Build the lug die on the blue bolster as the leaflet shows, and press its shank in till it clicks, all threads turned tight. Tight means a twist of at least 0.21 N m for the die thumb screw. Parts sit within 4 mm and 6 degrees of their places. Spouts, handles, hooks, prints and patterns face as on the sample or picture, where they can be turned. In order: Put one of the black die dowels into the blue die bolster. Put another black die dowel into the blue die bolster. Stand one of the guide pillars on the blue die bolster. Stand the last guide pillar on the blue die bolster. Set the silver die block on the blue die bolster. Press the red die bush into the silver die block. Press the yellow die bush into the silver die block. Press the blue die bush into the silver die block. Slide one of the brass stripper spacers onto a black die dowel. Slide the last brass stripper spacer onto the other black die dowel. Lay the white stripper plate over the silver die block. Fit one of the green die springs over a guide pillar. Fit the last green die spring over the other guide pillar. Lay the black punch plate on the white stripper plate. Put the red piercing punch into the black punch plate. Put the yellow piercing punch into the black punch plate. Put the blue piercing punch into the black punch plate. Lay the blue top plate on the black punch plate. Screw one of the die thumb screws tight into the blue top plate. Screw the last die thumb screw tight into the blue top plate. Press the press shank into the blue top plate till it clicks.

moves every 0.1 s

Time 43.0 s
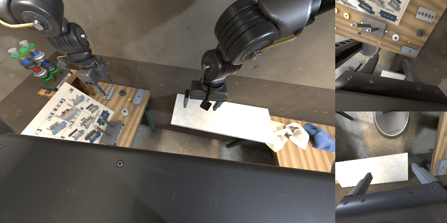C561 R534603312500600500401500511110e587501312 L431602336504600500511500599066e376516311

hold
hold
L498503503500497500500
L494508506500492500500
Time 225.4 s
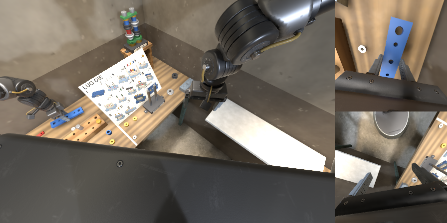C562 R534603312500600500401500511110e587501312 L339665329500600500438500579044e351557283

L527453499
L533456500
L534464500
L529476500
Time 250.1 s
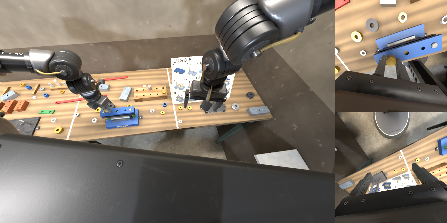C562 R534603312500600500401500511110e587501312 L416640328500600501588501452026e366544308

L500500499500554500500
L500500499500554500500
L500500499500554500500
L500500499499554500500e501497501
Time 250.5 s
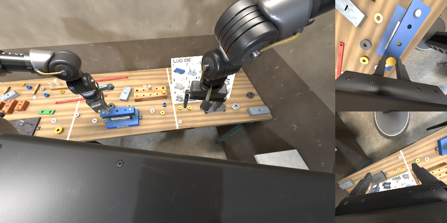C561 R534603312500600500401500511110e587501312 L416640328501600501530501405026e365544308

L500500499499555500500
L500500499500555500500
L500500499500554500500
L500500500499554500500e503497503
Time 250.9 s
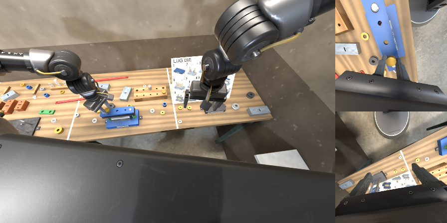C561 R534603312500600500401500511110e587501312 L416640328501600500454500411026e366543308

L500500500499554500500
L500500500500543500500
L500500499500523500500
L500500500
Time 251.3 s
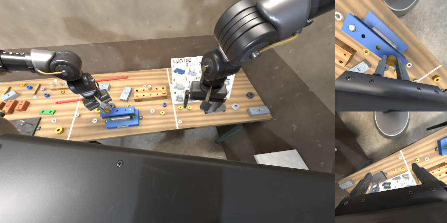C561 R534604312500600500401500511110e587502312 L416641328501600499418500443026e366543309

hold
hold
L500500500500500500511
hold
hold
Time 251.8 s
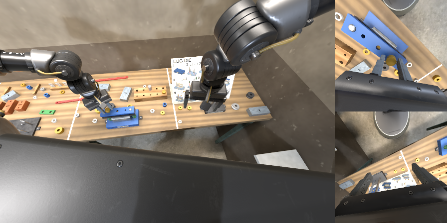C561 R534604312500600500401500511110e587502312 L416641328501600500418501443037e366543309

hold
L500500500500488500500
L500500500500467500500
L500500499500452500500e501499500
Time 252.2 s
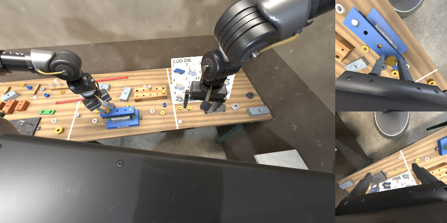C561 R534604312500600500401500511110e586502312 L416641328501600500431500427037e366544308

L500500500500447500500
L500499500500446500500
L500499500500446500500
L500500500500446500500
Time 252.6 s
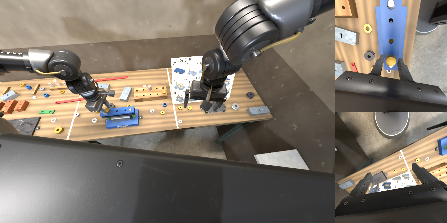C561 R534603312500600500401500511110e587501312 L416640328501600500500500400037e365543308

L500500500500446500500e500500500
L500500500500445500500
L500500500500445500500
L500500500500445500500e501499501
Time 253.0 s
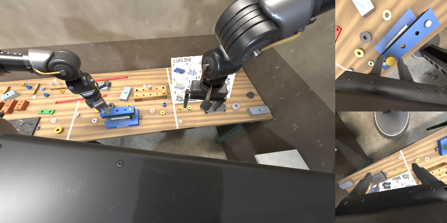C561 R534603312500600500401500511110e587501312 L416640328501600501570500429037e365544308

L500500500500446500500
L500500500500446500500
L500500500500446500500
L500500500500446500500
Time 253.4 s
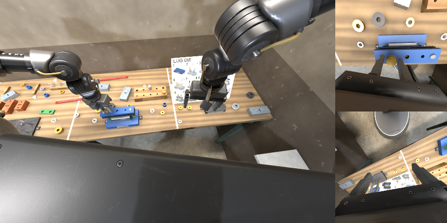C561 R534603312500600500401500511110e587501312 L416640328500600501600500498037e365544308

L501500500500446500500e502500502
L500500499500445500500
L500499500500446500500
L500500500499446500500e501501501
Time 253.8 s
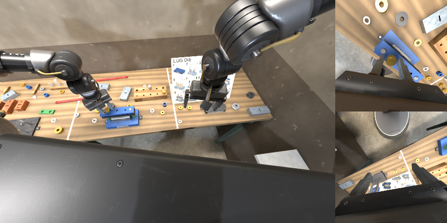C561 R534603312500600500401500511110e587501312 L416640328499600501573500568037e366545308

L500500500499446500500
L500500500500445500500
L500500499500445500500e500499500
L500500499500446500500
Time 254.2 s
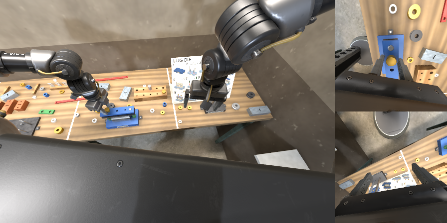C561 R534603312500600500401500511110e587501312 L416641328499600500505500600037e366545309

L501499500500446500500
L500500500500446500500
Re500500499 L500500500500445500500e500500500
L500500500500446500500
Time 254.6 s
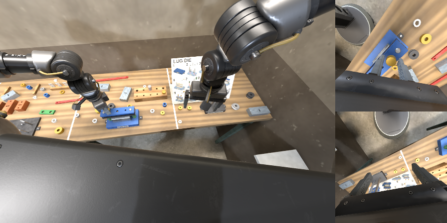C561 R534604312500600500401500511110e586502312 L416641328500600499441500581037e366546308

L501499500500446500500
L501499499500446500500
Re501500500 L500500499500446500500e500500499
L500500500500457500500
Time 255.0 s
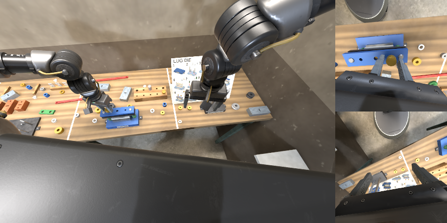C561 R534603312500600500401500511110e587501312 L416641328500600499400500508037e365546308

L500500500500477500500
hold
hold
hold
L500500500500500500463
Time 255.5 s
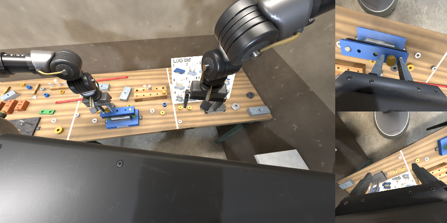C561 R534603312500600500401500511110e587501312 L416641328500600499401500487037e365546308

hold
hold
hold
hold
hold
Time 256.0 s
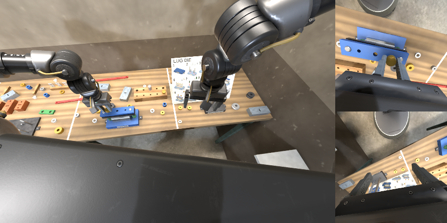C561 R534603312500600500401500511110e587501312 L416641328500600499401500487026e365546308

L500500500500512500500
L500500500500532500500
L500500500500548500500
L500500500500554500500e502496502
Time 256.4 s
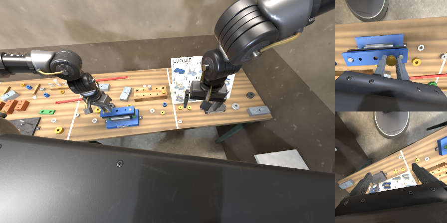C561 R534603312500600500401500511110e587501312 L416641328500600499403500525026e365546308

L500500500500555500500
L500500500500554500500
L500500500500554500500
L500500500500555500500
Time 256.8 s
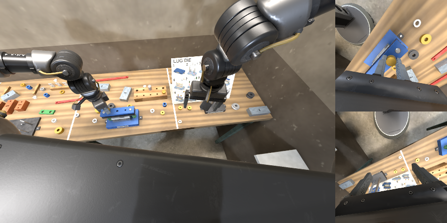C561 R534603312500600500401500511110e587501312 L416641328499600500449500586026e366546308

L500500500500554500500e501497501
L501500500500554500500
L501500500500554500500
L501500499500555500500
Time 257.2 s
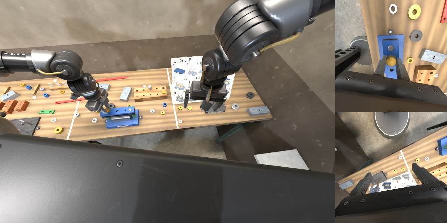C561 R534603312500600500401500511110e587501312 L416641328499600500523500597026e366545309

L501500499500554500500e501496501
L501500499500554500500
L501500499500554500500
L500500499500554500500
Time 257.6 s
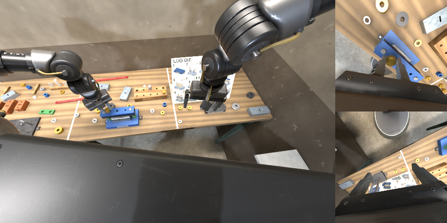C561 R534603312500600500401500511110e587501312 L416641328499600501584500554026e366544309

L500500499500555500500
L500500499500555500500e501499500
L500500499500554500500
L500500499500554500500
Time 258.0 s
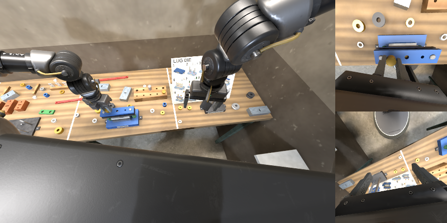C561 R534603312500600500401500511110e587501312 L416641328500600501598500479026e366544308

L500500499500554500500
L500500499500555500500e502498501
L500500500500555500500
L500500500500554500500
